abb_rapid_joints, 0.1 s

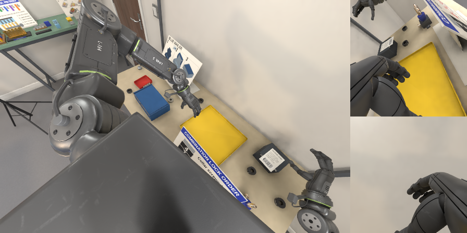R joints -1 67 -39 110 81 37 -2, 491 -262 1133, 73 52 -44, 59 -15 79, 69, tips 12 0 104, 18 81 105, 3 82 105, -11 81 102, -23 82 89. L joints 108 58 -146 112 -47 26 106, 403 214 1070, 0 1 -100, -9 100 1, 72, tips 12 3 104, 18 -82 105, 4 -82 105, -10 -82 102, -24 -82 89. Torso joints 947. Base. Head 42 60. Camera 103 44 1601, 37 33 -87, 67 -75 0
T_ROB_R: MoveAbsJ [-0.9,66.9,-39.2,109.9,81.3,36.9,-2.5], vmax, fine, tool0;
T_ROB_R: g_MoveTo 69.2;
T_ROB_R: Set_thumb [12.4,-0.5,104.5];
T_ROB_R: Set_index [17.7,81.0,105.4];
T_ROB_R: Set_middle [3.3,81.7,104.9];
T_ROB_R: Set_ring [-10.9,81.4,101.8];
T_ROB_R: Set_little [-23.4,81.9,88.9];
T_ROB_L: MoveAbsJ [108.3,58.2,-145.8,111.8,-47.4,26.1,106.0], vmax, fine, tool0;
T_ROB_L: g_MoveTo 71.9;
T_ROB_L: Set_thumb [12.3,2.9,104.2];
T_ROB_L: Set_index [17.5,-81.6,105.2];
T_ROB_L: Set_middle [3.6,-81.6,105.2];
T_ROB_L: Set_ring [-10.4,-82.3,101.9];
T_ROB_L: Set_little [-23.7,-81.9,89.0];
Set_torso [947.5];
Set_base [0.0,0.0,0.0];
Set_head [41.8,60.0];

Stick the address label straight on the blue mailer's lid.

T_ROB_R: MoveAbsJ [0.8,59.5,-45.1,97.2,68.5,41.5,6.6], vmax, fine, tool0;
T_ROB_R: g_MoveTo 70.3;
T_ROB_R: Set_thumb [12.4,-1.6,104.1];
T_ROB_R: Set_index [17.7,80.4,105.3];
T_ROB_R: Set_middle [3.3,80.7,104.9];
T_ROB_R: Set_ring [-10.9,82.0,101.9];
T_ROB_L: MoveAbsJ [108.3,58.2,-145.7,111.7,-47.4,26.1,106.0], vmax, fine, tool0;
T_ROB_L: g_MoveTo 71.6;
T_ROB_L: Set_thumb [12.2,2.8,104.2];
T_ROB_L: Set_index [17.5,-81.4,105.5];
T_ROB_L: Set_middle [3.7,-82.0,105.3];
T_ROB_L: Set_ring [-10.1,-82.6,101.9];
T_ROB_L: Set_little [-23.7,-82.0,89.2];
Set_base [0.0,-0.1,0.0];
Set_head [41.7,60.0];
